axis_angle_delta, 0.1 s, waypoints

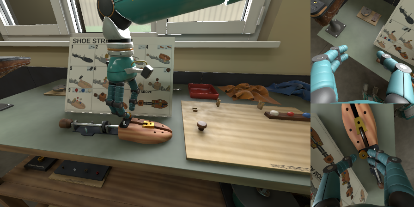R 511 33 73, -1 0 -100, -86 51 1, 25, tips 0 -21 146, 12 20 147, -12 20 147. L 507 349 259, 60 16 -79, 26 -97 0, 69, tips 0 44 145, 12 -43 147, -12 -43 147. Base. Head -7 28. Camera 197 -11 252, 88 -11 -46, -12 -99 0

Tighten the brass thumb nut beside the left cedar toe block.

right position: 0.0 0.1 0.0; rotation: 0.01 0.00 1.00 25.9; gripper: 2.5; thumb: 0.0 0.0 0.0; index: 0.0 0.1 0.0; middle: 0.0 -0.1 0.0
left position: 0.0 0.0 0.0; gripper: 7.0; index: 0.0 0.0 0.0; middle: 0.0 0.0 0.0
base: 0.0 0.0 0.0
head: 0.8 0.0
